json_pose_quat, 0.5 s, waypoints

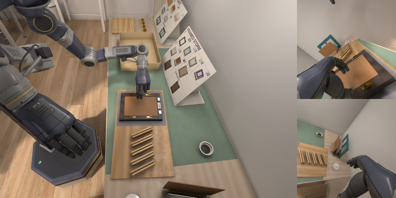R 486 -91 355, 0 0 -100, 100 0 0, 96, tips 15 -12 123, 21 106 124, 4 106 125, -13 107 122, -28 104 102. L 476 334 67, 16 -27 -95, -47 83 -31, 47, tips 15 -15 124, 23 -77 125, 7 -78 125, -10 -40 66, -22 -39 59. Base. Camera 732 -178 765, -22 57 -79, 89 45 8
{"right": {"position": [0.486, -0.091, 0.355], "rotation": [0.000, -0.707, -0.707, 0.002], "gripper": 0.096, "thumb": [0.015, -0.012, 0.123], "index": [0.021, 0.106, 0.124], "middle": [0.004, 0.106, 0.125], "ring": [-0.013, 0.107, 0.122], "little": [-0.028, 0.104, 0.102]}, "left": {"position": [0.476, 0.334, 0.067], "rotation": [0.042, -0.251, 0.955, -0.152], "gripper": 0.047, "thumb": [0.015, -0.015, 0.124], "index": [0.023, -0.077, 0.125], "middle": [0.007, -0.078, 0.125], "ring": [-0.010, -0.040, 0.066], "little": [-0.022, -0.039, 0.059]}, "base": [0.000, 0.000, 0.000]}

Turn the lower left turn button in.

{"right": {"position": [0.485, -0.091, 0.355]}, "left": {"position": [0.433, 0.318, 0.060], "rotation": [0.038, -0.253, 0.955, -0.151], "middle": [0.006, -0.078, 0.125]}}
